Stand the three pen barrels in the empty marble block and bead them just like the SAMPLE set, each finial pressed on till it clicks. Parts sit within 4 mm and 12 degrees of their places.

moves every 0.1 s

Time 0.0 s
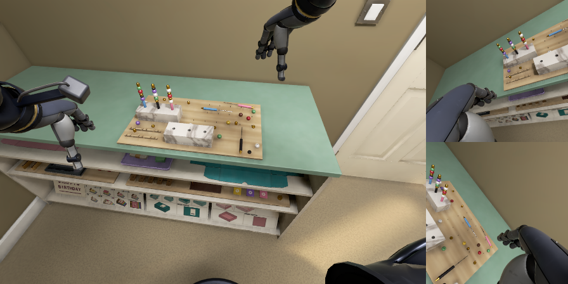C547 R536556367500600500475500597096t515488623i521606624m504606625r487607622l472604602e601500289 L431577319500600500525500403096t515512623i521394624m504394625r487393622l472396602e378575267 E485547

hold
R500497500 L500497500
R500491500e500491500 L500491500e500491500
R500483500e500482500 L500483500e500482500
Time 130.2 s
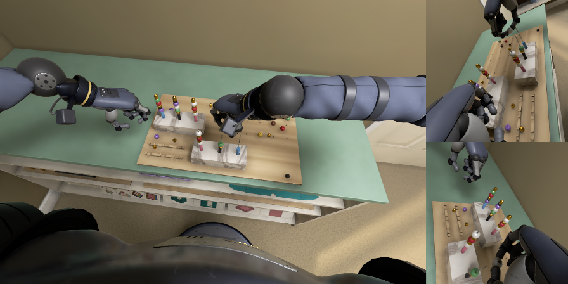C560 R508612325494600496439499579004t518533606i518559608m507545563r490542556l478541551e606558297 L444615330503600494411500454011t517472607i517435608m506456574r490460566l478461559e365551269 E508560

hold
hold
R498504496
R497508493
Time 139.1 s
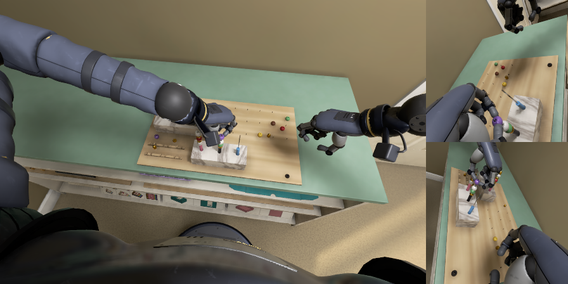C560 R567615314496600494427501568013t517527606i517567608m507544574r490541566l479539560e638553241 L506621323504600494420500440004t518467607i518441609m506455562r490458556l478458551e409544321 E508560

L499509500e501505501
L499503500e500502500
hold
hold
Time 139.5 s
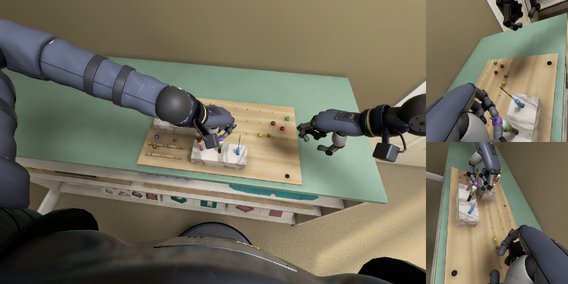C560 R567615314496600494427501568013t517527606i517567608m507544574r490541566l479539560e638553241 L506622323504600494420500440004t518467607i518441609m506455562r490458556l478458551e409545321 E508560

hold
R499507498500501500500 Lt500498499i501504498
R498516496500502500500 Lt500500499i500501500
R495526493500504500500 Lt500502500i500498500
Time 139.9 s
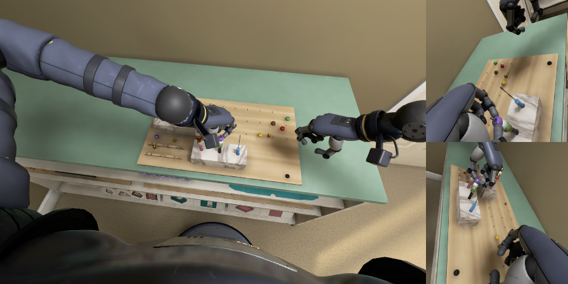C560 R567620313496600494428501570013t517527606i517567608m507544574r490541566l479539560e638554241 L506622323504600494420500440005t518468606i518441609m506455562r490458556l478458551e409545321 E508560

R494534491501505500500 Lt500503501i500497500
R493538490501506500500 L499497501t500504500i500496499
R493540490500506500500 L497494503t500505500i499494499m500501503r500501502l500501501
R492539490500506500500 L496491505t500502499m500501506r500503503l501503503
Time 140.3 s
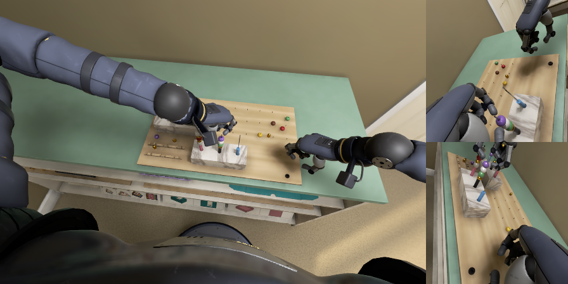C560 R564634309495600495434501575013t517527606i517567608m507544574r490541566l479539560e638558243 L505621323504600494420500440012t518472607i518436608m506455563r490458556l478458551e408544321 E508560

R493537490500505500500 L494490506r500501506l501502505
R495528492501504500500 L487489505m500500506r500501504
R497519495501503500500 L477489503500501500500m500500505r500500503l500500502
R498509497 L466487503500503500500m500501505r500500502l500500503e466485475
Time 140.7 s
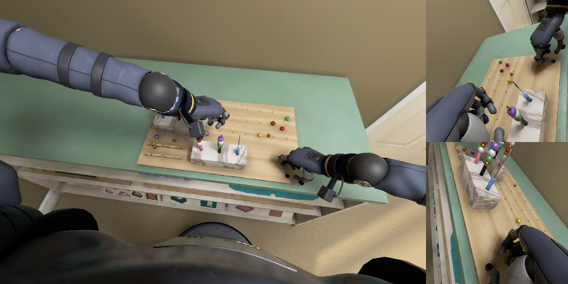C560 R562647305495600496439500579013t517527606i517567608m507544574r490541566l479539560e637564245 L497616326504600494419500441013t518473606i517433608m506456572r490460562l478461556e401540317 E508560

Re500499503 L457484503500504500500r500500502e459482466
L453482504500504500500r500500502e455491459
R499499500 L452483504500504500500r500500502l500500502e453505454
L451489504500504500500r500500502e457518452
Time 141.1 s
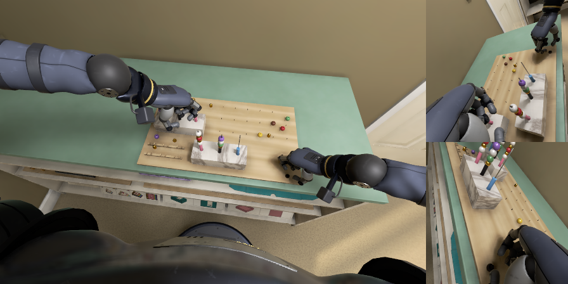C560 R562647305495600496439500579013t517527606i517567608m507544574r490541566l479539560e637563246 L477608328505600495416501446013t518473606i517433608m506457574r490460565l478461559e383537299 E508560

L449495504500505501500e464521452
L448502504500505501500
L450508504500504501500
L454513504500503501500
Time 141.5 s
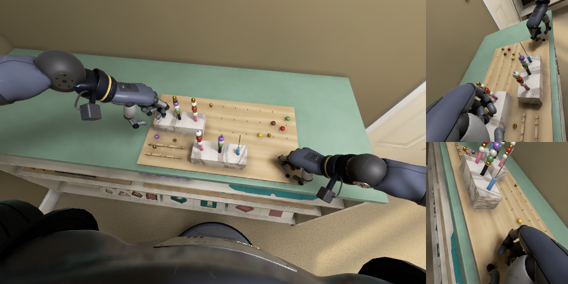C560 R562647305495600496439500579013t517527606i517567608m507544574r490541566l479539560e637563246 L455610329504600495413501451013t518473606i517433608m506457574r490460566l478461560e369546279 E508560

L459515504500503500500
L470513503500503501500
L480509502500502501500
L490505501
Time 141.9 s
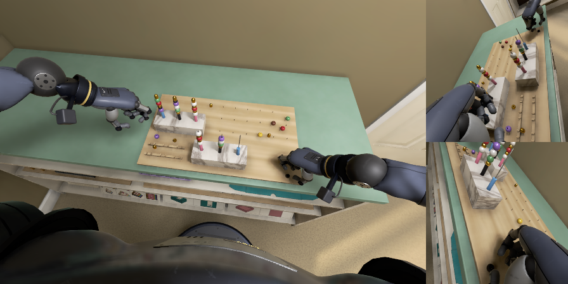C560 R562647305495600496439500579013t517527606i517567608m507544574r490541566l479539560e637563246 L444615330504600494411501454013t518473606i517433608m506457574r490460566l478461560e365551269 E508560

hold
hold
hold
R500505500
R501510500
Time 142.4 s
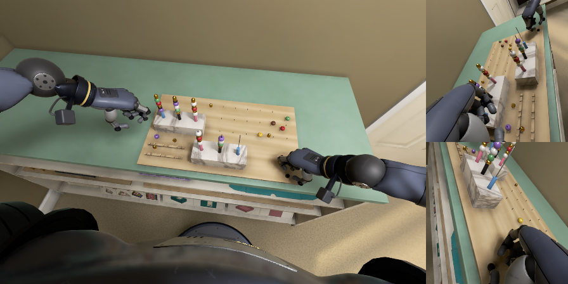C560 R562649305495600496439500579013t517527606i517567608m507544574r490541566l479539560e637564246 L443615330503600494411500454013t518473606i517433608m506457574r490460566l478461560e365551269 E508560

R501512501
R501511501t500504500i500496500
R500510500t501505500i501495500
R500508500i501495500
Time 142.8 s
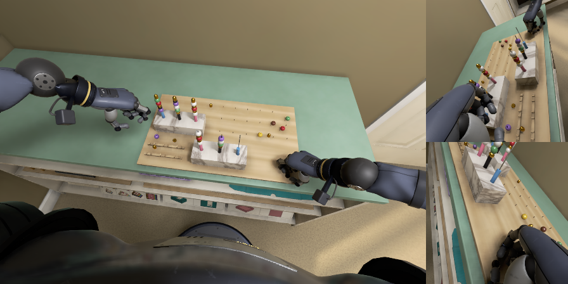C560 R562653306495600496439500579009t517530606i518564608m507544574r490541566l479539560e636566247 L443615330503600494411500454013t518473606i517433608m506457574r490460566l478461560e365551268 E508560

Rt500502500i501495500
R500501500t500501500i501495500
Rt499502500i500495500
Rt500503500i500495500
Rt500500499i500499499
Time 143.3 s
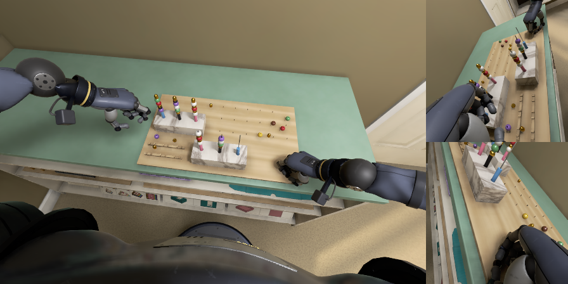C560 R562654306495600496439500579003t517533607i518558608m507544574r490541566l479539560e636567248 L443615330503600494411500454013t518473606i517433608m506457574r490460566l478461560e365551269 E508560

Rt501502498i501497498m500500499r500500498l500500498
R500500500t501505497i501495496m500500497r500500497
R500493500i501495497r500500497l501500497
R498486501t500506498i501494497m500500497r500500497
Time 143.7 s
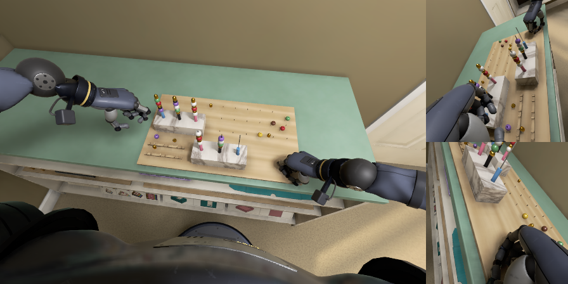C560 R562653306495600496439500579002t518534606i519557607m507544571r490541563l479539557e636566247 L443615330503600494411500454013t518473606i517433608m506457574r490460566l478461560e365551268 E508560

R493482502t500505498m500500497r500500497l501501498
R487479504m500500497r500500497l500500498
R479474507i501493497m500500497r500500497l500500498
R472470510
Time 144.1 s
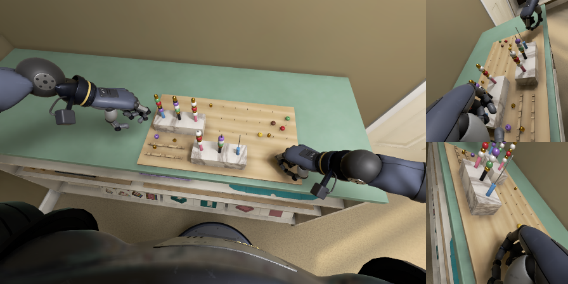C560 R558645307495600496439500579002t518534606i519557608m507544568r490540560l479540555e636565250 L443615330503600494411500454013t518473606i517433608m506457574r490460566l478461560e365551269 E508560

R467466511m500500497r500501497l500501498
R465465511
R465464511m500500497l500501498e486495537
R466464511m500501498r499501498e485491538
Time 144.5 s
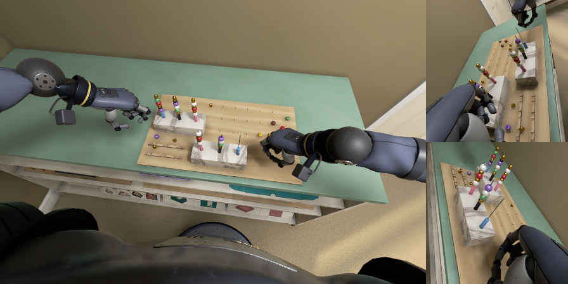C560 R542629312495600496439500579002t518534606i518557608m507544564r491541557l479541552e632564263 L443615330503600494411500454013t518473606i517433608m506457574r490460566l478461560e365551269 E508560

R466464512e482489539
R465466512
R461473513r500501499l500501499
R458482514
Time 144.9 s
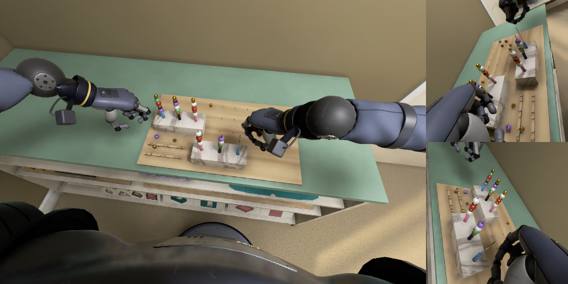C560 R528616317495600496439500579002t518534606i518557608m507545563r490542556l478541551e622560281 L443615330503600494411500454013t518473606i517433608m506457574r490460566l478461560e365551269 E508560

R457491514
R460497513e464500535
R469499510
R480499507
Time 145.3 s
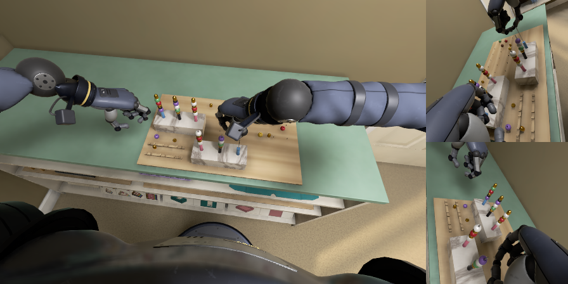C560 R510612323495600496439501579002t518534606i518557608m507545563r490543555l478542551e608560295 L443615330503600494411500454013t518473606i517433608m506457574r490460566l478461560e365551268 E508560

R491500503
hold
R501500500
hold
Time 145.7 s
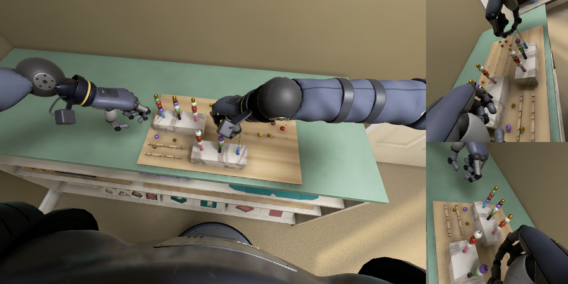C560 R507612324495600496439500579002t518534606i518557608m507545563r490543555l478542551e605560297 L443615330503600494411500454013t518473606i517433608m506457574r490460566l478461560e365551269 E508560

R500500500
R499504498
R499507496
R500508496
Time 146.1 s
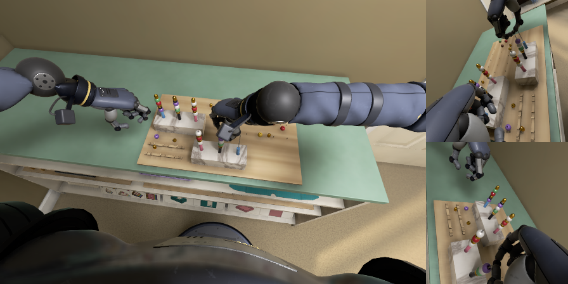C560 R507614323495600496439500579002t518534606i518557608m507545563r490543555l478542551e605562297 L443615330503600494411500454013t518473606i517433608m506457574r490460566l478461560e365551268 E508560

R500507498
R499507500
R499507500
R498507500
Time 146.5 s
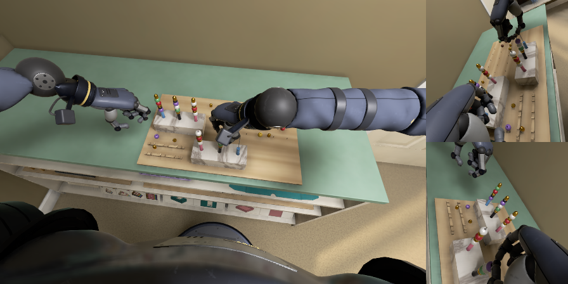C560 R506617323495600496439500579002t518534606i518557608m507545563r490543555l478542551e605564297 L443615330503600494411500454013t518473606i517433608m506457574r490460566l478461560e365551268 E508560

R498506500
R498504500
hold
R500500499
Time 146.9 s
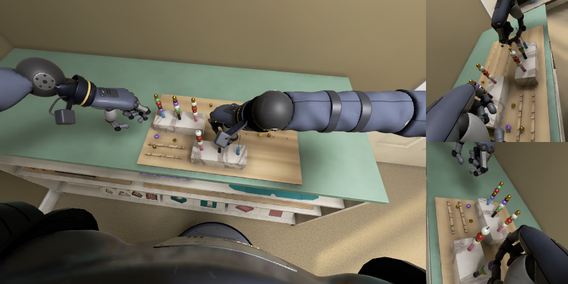C560 R506619323495600496439500579002t518534606i518557608m507545563r490543555l478542551e604565297 L443615330503600494411500454013t518473606i517433608m506457574r490460566l478461560e365551268 E508560

hold
hold
Rt500502499i501496498 L501501501500497500500t500502500i500499500
Rt501500500i500499500 L501503502500494500500
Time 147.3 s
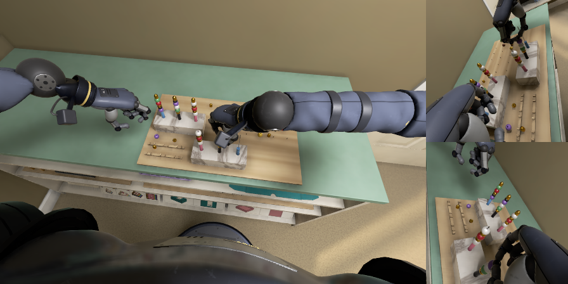C560 R506619323495600496439500579002t518534606i518557608m507545563r490543555l478542551e604565297 L444615331504600494413500451014t518474606i517432608m506457574r490460566l478461560e365551268 E508560

Rt500498500i500501500 L500507502500489500500
Rt500497500i500503500 L500508503500485500500
R502497501t499496500i499504500 L501509503500482500500
R503494503t499495500i499507499m500499503r500499502l500499501 L502509503500481500500
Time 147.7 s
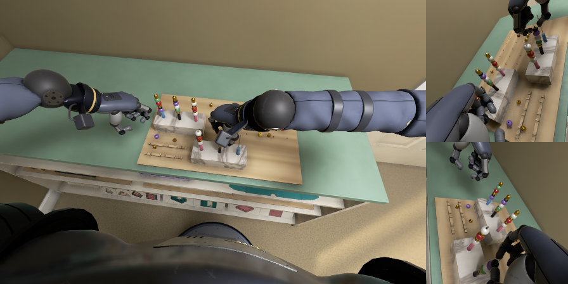C560 R506618323495600496439500579008t518530606i518561609m507545563r490543555l478542551e605565297 L444619332505600495426500432015t518475606i517432608m506457574r490460566l478461560e365552268 E508560

R505491504t499498500i499505499m500499506r500498506l501498505 L502510504500481500500
R508489505m500500506l500499504 L502510504500481500500
R514489502t500501500m500500506l501498504 L501510504500481500500
R522489497500499500500m499500505r500500502l500499504 L501510504500481500500
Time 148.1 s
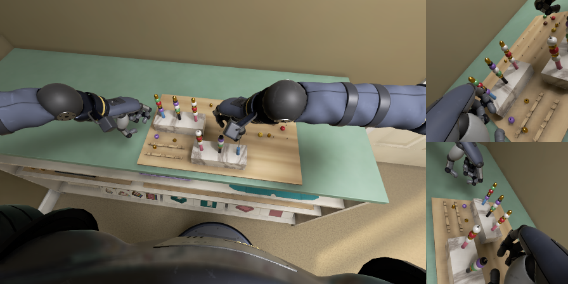C560 R511613324495600496439500579011t517529606i517565608m507544571r490541561l479539556e608562295 L444623334506600496448500414015t518475606i517432608m506457574r490460566l478461560e366552270 E508560

R533486494500497500500r500500502l501499504e528483476 L502509504500481500500
R541484493500496500500m500500502r500500502 L503509503501481500500
R546486492500497500500r500500502 L502510503501480500500
R549491491499497500500m500500501r500500502 L501510504500480500500
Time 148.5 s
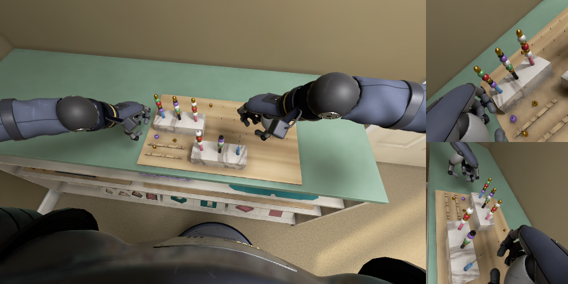C560 R529608321495600496435500576011t517529606i517566608m506544574r490540564l479539559e622556281 L445628335507600498475500403015t518475606i517432608m506457574r490460566l478461560e368552276 E508560

R550497491499496500500r500500502 L501509504500481500500
R550504491500495500500 L502509504500481500500
R549510491500495500500 L502510504500481500500
R548513492499496500500 L501510504500481500500
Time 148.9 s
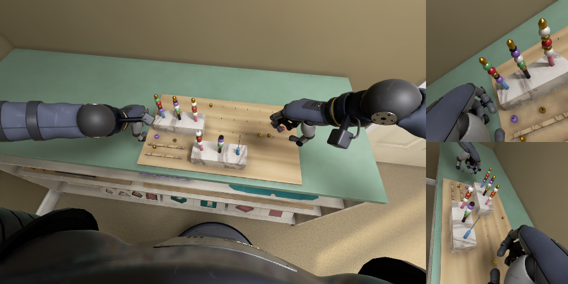C560 R550610317495600496430500572011t517529606i517566608m506544574r490540566l479539559e634555259 L446632337507600500503500400015t518475606i517432608m506457574r490460566l478461560e371554285 E508560

R545513492499496500500 L501510504500481501500
R540512493500496500500 L501511504500481501500
R531510495500497499500 L501510504500481500500
R520507496 L501510504500481500500
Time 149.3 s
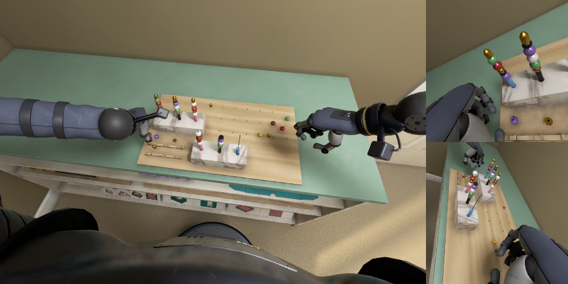C560 R566615314495600495427500568011t517529606i517566608m506544574r490540566l479539559e638555243 L446637339507600502531500405015t518475606i517432608m506457574r490460566l478461560e377557295 E508560

R509503498500499500500 L502510504500481500500
L502511504500481500500
L501511504500481500500
R500500501 L501510504500481500500
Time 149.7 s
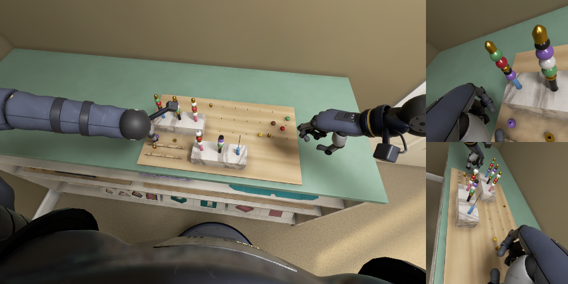C560 R567615314495600495427500568011t517529606i517566608m506544574r490540566l479539559e638555240 L447641341506600504557500418015t518475606i517432608m506457574r490460566l478461560e384562303 E508560

L502509503500481501500
L502510503499481501500e518509516
L502510504499482500500e517507514
L501509504500483500500
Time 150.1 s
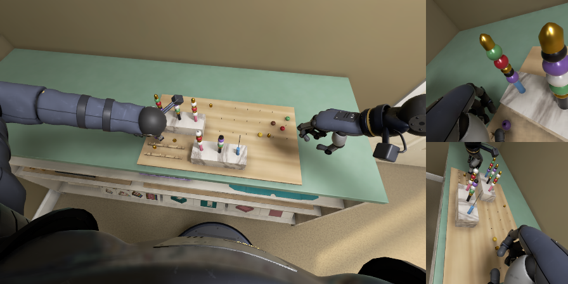C560 R567615314495600495427500568011t517529606i517566608m506544574r490540566l479539559e638555241 L448645342505600505576500435015t518475606i517432608m506457574r490460566l478461560e392566309 E508560

L500506502500487500500
L500504501500492500500
L500502501500496500500
hold
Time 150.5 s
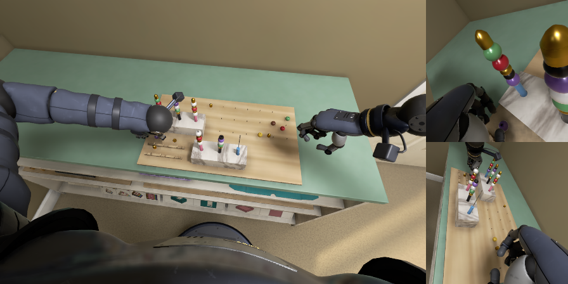C560 R567615314495600495427500568011t517529606i517566608m506544574r490540566l479539559e638555241 L448647343504600506584500446015t518475606i517432608m506457574r490460566l478461560e395568311 E508560

hold
hold
L501505499
L501509499
L500511499
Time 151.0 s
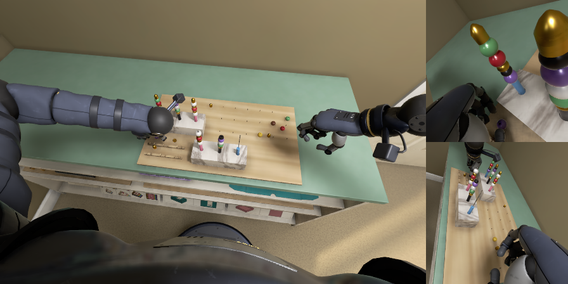C560 R567615314495600495427500568011t517529606i517566608m506544574r490540566l479539559e638555241 L448649343504600506584500446015t518475606i517432608m506457574r490460566l478461560e396570311 E508560

L500511500t500496500i501504500
L500510500t500495500i501505500
L500508500i500505500
Li500505500
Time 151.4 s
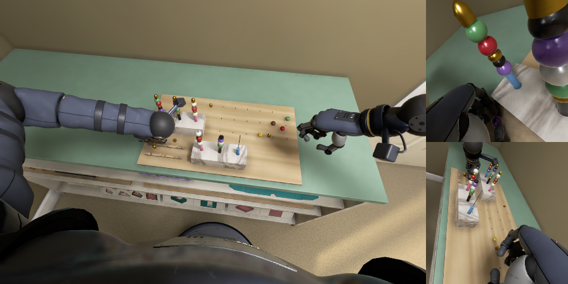C560 R567615314495600495427500568011t517529606i517566608m506544574r490540566l479539559e638555241 L448653343504600506584500446009t518470606i518437608m506457574r490460566l478461560e397572311 E508560

L500501500t500498500i500505500
Lt500498500i501505500
Lt500501500i500501499
Lt500498499i500503498m500500498r500500499l501500499
